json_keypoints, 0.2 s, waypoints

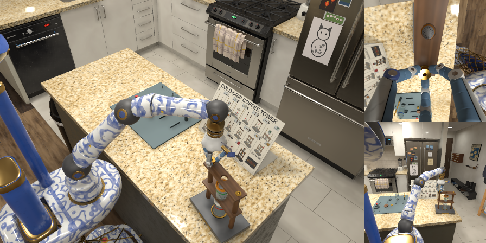R 456 -371 289, 0 0 -100, -81 59 0, 21, tips 0 -19 146, 15 8 146, -17 10 146. Base. Camera -105 -838 1163, 48 55 -68, 75 -66 0
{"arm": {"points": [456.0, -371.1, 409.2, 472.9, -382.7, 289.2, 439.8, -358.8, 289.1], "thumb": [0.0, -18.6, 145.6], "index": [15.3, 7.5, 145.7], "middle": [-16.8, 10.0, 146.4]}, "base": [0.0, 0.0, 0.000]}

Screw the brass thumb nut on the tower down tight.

{"arm": {"points": [456.2, -371.6, 409.4, 466.9, -378.4, 289.3, 446.0, -363.2, 289.4], "thumb": [0.0, -13.6, 143.7], "index": [6.8, 5.0, 142.2], "middle": [-7.4, 5.0, 141.9]}}
